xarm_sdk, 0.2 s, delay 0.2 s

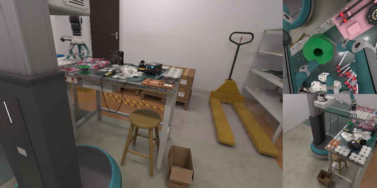R 469 271 865, -2 0 -100, 100 1 -2, 126, tips 0 -108 138, 33 -11 147, 31 42 146, -31 43 147, -33 -11 147. Base. Camera -391 -547 1047, 87 30 -39, 35 -93 6
arm.set_servo_cartesian([469.3, 270.9, 864.9, -179.0, -0.1, 90.5])
arm.set_gripper_position(680)
arm.move_thumb(0.0, -107.5, 137.6)
arm.move_index(32.6, -10.7, 146.6)
arm.move_middle(31.4, 42.5, 146.4)
arm.move_ring(-30.9, 43.5, 146.7)
arm.move_little(-32.5, -10.7, 146.7)
base.move(0.0, 0.0, 0.0)

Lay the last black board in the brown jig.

arm.set_servo_cartesian([464.3, 371.2, 863.6, -178.9, 0.0, 90.5])
arm.set_gripper_position(682)
arm.move_thumb(0.0, -107.4, 137.7)
arm.move_index(32.7, -10.9, 146.5)
arm.move_middle(31.5, 42.5, 146.3)
arm.move_ring(-30.7, 43.3, 146.9)
arm.move_little(-32.7, -10.8, 146.7)
base.move(0.0, -0.1, 0.0)
